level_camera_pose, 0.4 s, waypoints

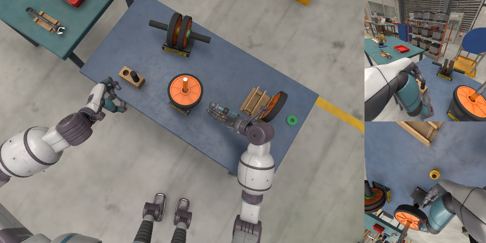R 130 981 249, -84 2 54, 3 100 1, 53, tips 21 21 153, 29 95 155, 5 95 155. L -254 854 266, 57 80 21, 35 0 -94, 29, tips 24 -24 133, 24 -92 135, 8 -54 93. Camera 1154, -1 98 18, 100 1 0
R532745312416502554503600501053t500500500i500500500m500500500 L437714316557580521535500406029t500500500i500500500m500500500

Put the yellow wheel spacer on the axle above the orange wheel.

R538753309422538549548588507056t500498500i500501500m500501500 L437714316557580521535500406030t500500501
